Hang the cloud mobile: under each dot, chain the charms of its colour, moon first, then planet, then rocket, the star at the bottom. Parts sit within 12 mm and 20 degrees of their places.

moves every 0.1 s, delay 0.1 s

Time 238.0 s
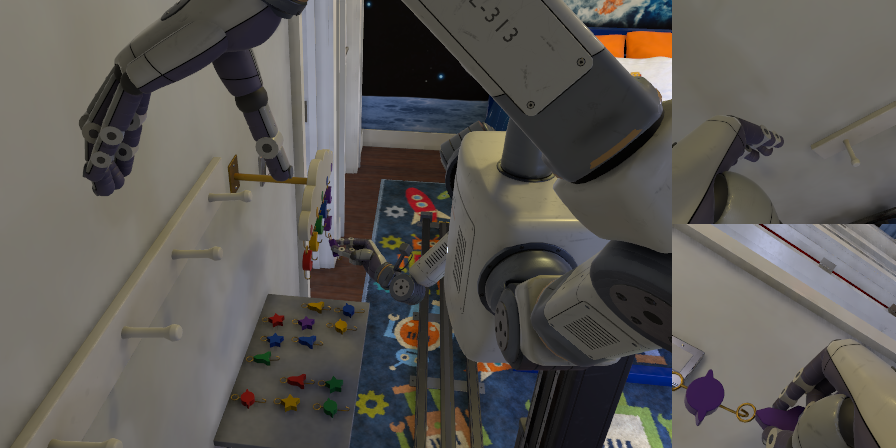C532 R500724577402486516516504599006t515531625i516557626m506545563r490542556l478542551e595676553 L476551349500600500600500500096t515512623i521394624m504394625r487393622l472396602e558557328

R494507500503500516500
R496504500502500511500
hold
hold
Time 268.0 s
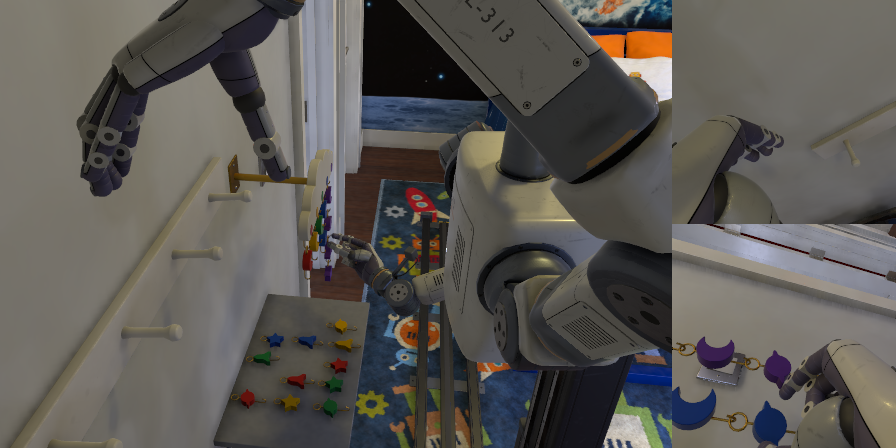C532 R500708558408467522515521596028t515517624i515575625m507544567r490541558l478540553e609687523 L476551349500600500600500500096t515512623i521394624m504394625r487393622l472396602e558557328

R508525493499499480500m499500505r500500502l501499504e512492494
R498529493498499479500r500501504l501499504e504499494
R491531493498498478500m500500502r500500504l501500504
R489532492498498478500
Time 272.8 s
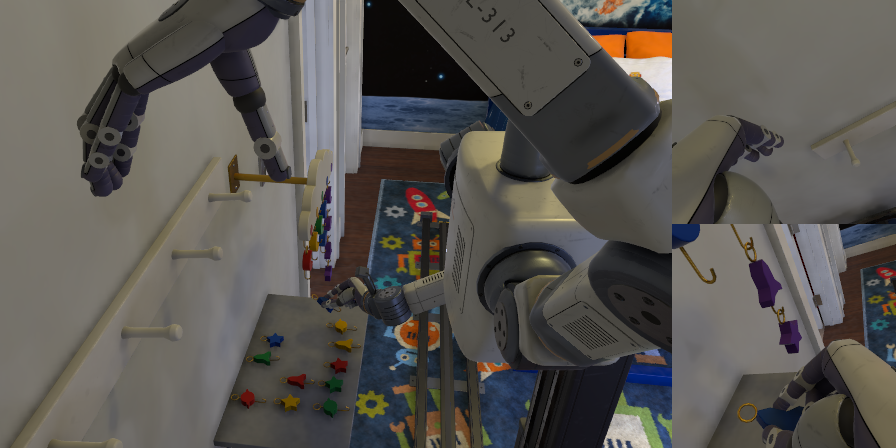C532 R495746551414550515518501598005t515531624i516558626m506544565r490540558l479541552e604690523 L476551349500600500600500500096t515512623i521394624m504394625r487393622l472396602e558557328

R519470508504498521500e520483505
R518470508504498521500m500501499r500502499l500501499e517484507
R518470509504498522500e513486508
R518471509504499522500e510487510
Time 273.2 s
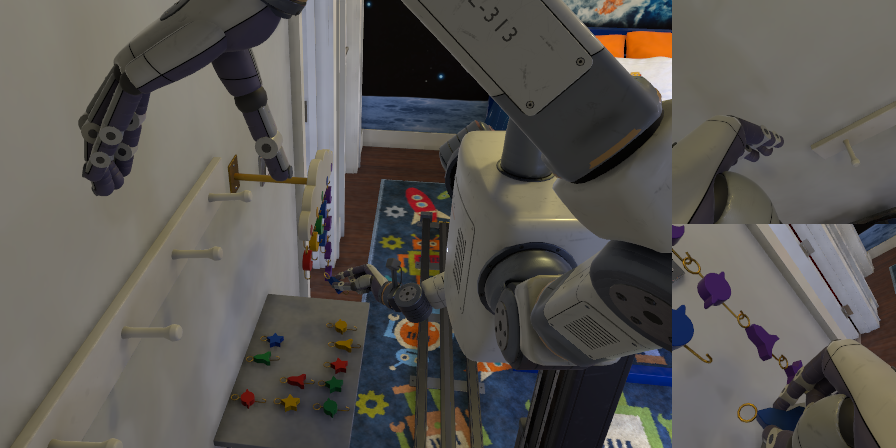C532 R502734554404524514515501599005t515531624i516558626m506545563r490542556l478542551e612684524 L476551349500600500600500500096t515512623i521394624m504394625r487393622l472396602e558557328

R516473508504499520500
R512479506503499516500
R508486503502499511500
hold
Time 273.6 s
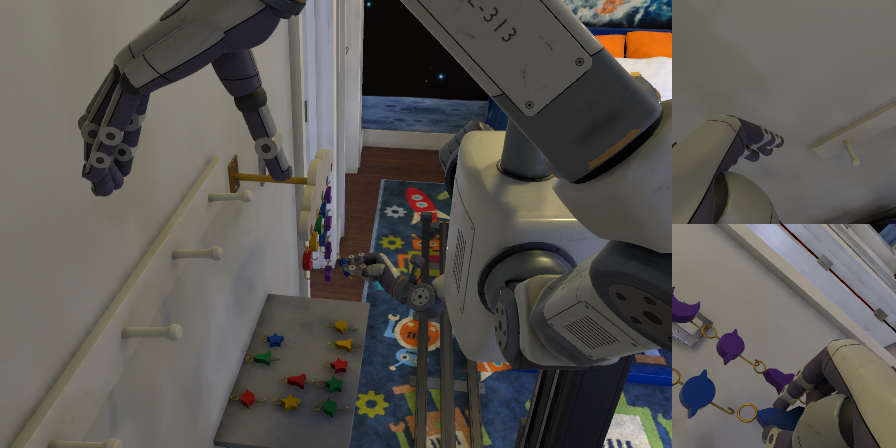C532 R507723557401499513513500599006t515531624i516558626m506545563r490542556l478542551e616679528 L476551349500600500600500500096t515512623i521394624m504394625r487393622l472396602e558557328

R501498500
hold
hold
R490499503498503500500
R481498506497505500500
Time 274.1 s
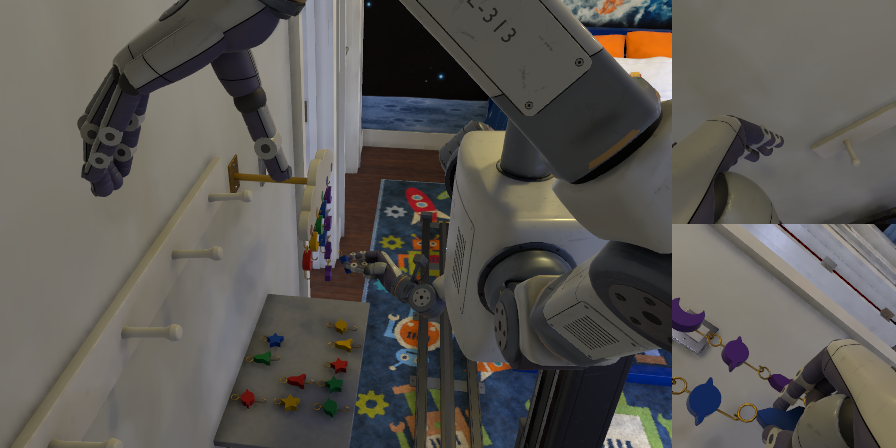C532 R508722557401497513513500599006t515531624i516558626m506545563r490542556l478542551e616679528 L476551349500600500600500500096t515512623i521394624m504394625r487393622l472396602e558557328

R477497506497505500500
R481499504
R487501502
R492502501
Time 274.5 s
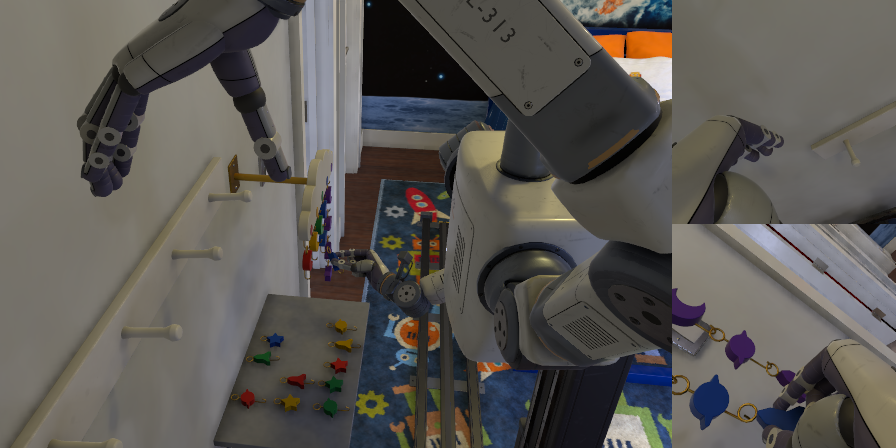C532 R500721559402497518518503598006t515531624i516558626m506545563r490542556l478542551e612683525 L476551349500600500600500500096t515512623i521394624m504394625r487393622l472396602e558557328

R495506501501500506500
R495509501502500512500
R493511501503500516500
R493510501503500517500
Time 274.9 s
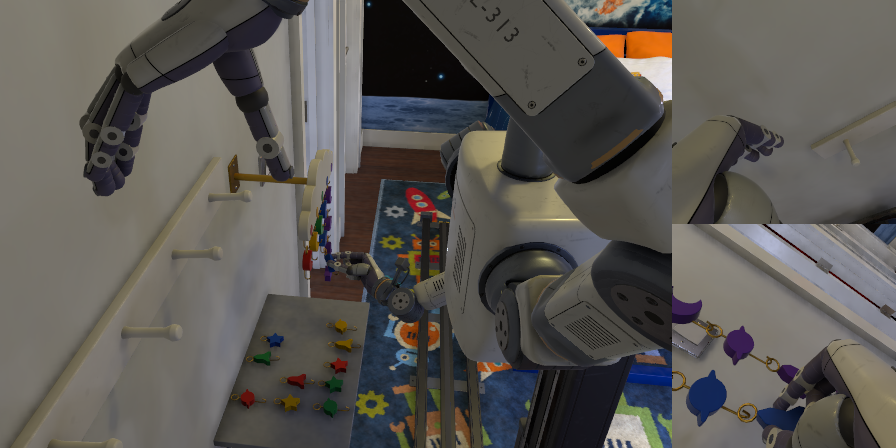C532 R498723560403487518518503598006t515531624i516558626m506545563r490542556l478542551e607687525 L477550349500600500600500500096t515512623i521394624m504394625r487393622l472396602e558557328

R493509501502500517500
R494507500502500517500
R496504500501500511500
hold
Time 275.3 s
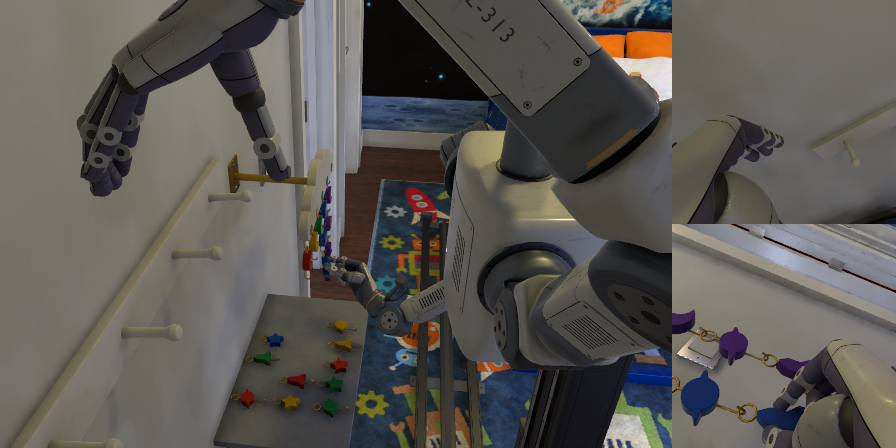C532 R495726560408465517517504598006t515531624i516558626m506545563r490542556l478542551e597693525 L476551349500600500600500500096t515512623i521394624m504394625r487393622l472396602e558557328

hold
R501500500500500500500
hold
hold
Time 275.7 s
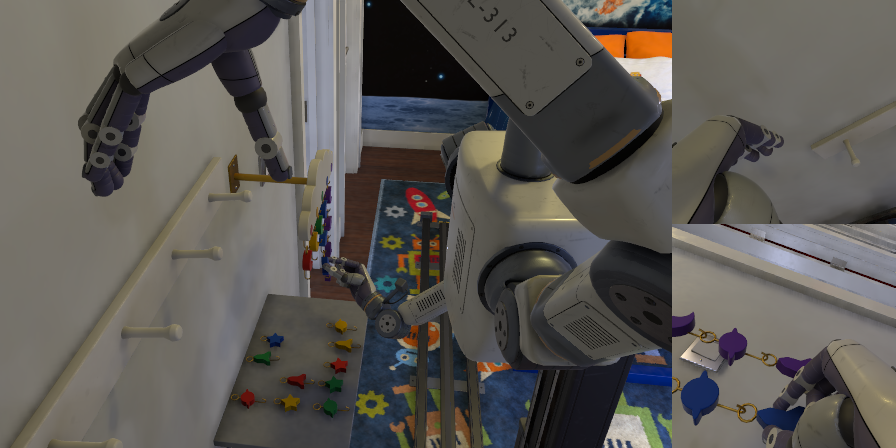C532 R495726560408464517517504598006t515531624i516558626m506545563r490542556l478542551e595694524 L476551349500600500600500500096t515512623i521394624m504394625r487393622l472396602e558557328

Rt501506498i501494498
R501500500t499500500i500499500
R502500500t500498500i500502500
R505500499t500496500i499504500
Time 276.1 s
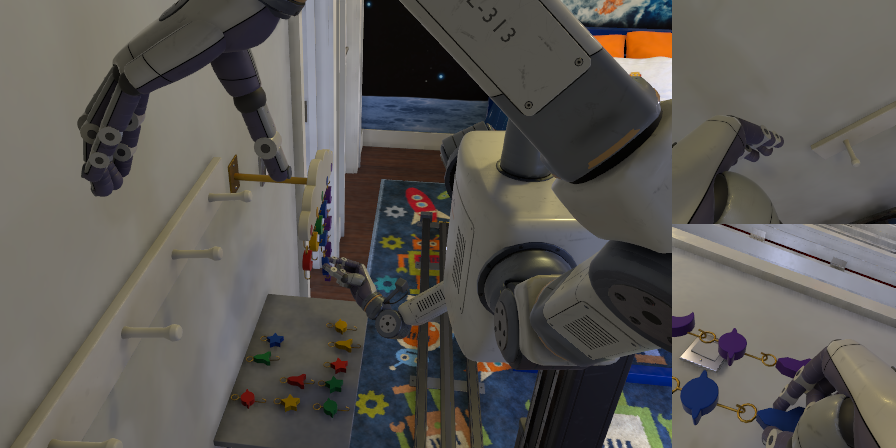C532 R495726560408464517517504598007t515530624i516559626m506545563r490542556l478542551e595694524 L476551349500600500600500500096t515512623i521394624m504394625r487393622l472396602e558557328

R515501498500500497500t500490500i499513499m500500502r500499502l500499501
R525504495499500493500t500482500i499521499m500500504r500497503l501497503
R528509491498500486500t500488500i500517500m500500505r500498506l500499504e530484500
R523512487497500482500t500494500i500509500m500498508r500499504l501498504
